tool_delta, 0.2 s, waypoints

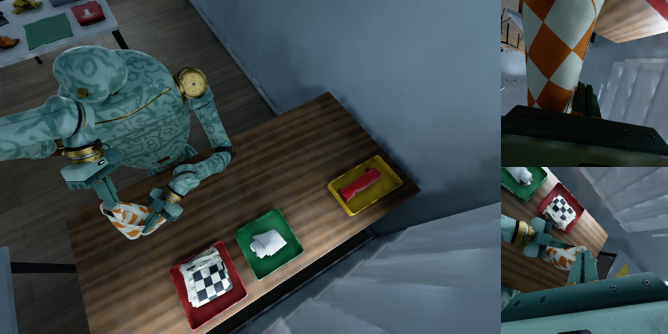R -344 537 157, 11 80 -58, -15 -57 -81, 3. L -340 738 124, -62 27 -74, 77 1 -64, 2. Base. Camera 1005, 0 91 42, 100 0 0

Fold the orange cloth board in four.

R500500500500500500503 L500500500500500500499 B500500500
